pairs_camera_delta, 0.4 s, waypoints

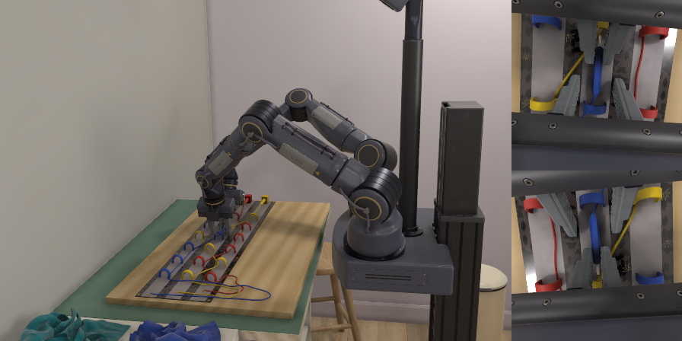R -102 183 1880, -6 99 -13, -97 -3 22, 10. L -111 191 1840, 11 80 58, 97 3 -22, 41. Base. Camera 1478, -3 -97 -25

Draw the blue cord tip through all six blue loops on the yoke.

R: position x=-4 y=-2 z=+0 rotation rx=+0.1 ry=+0.0 rz=-0.1 grip=-9 | L: position x=-4 y=-3 z=+1 rotation rx=+0.1 ry=-0.1 rz=+0.4 grip=-40 | base forward=+0 left=+0 turn_left=+0.0
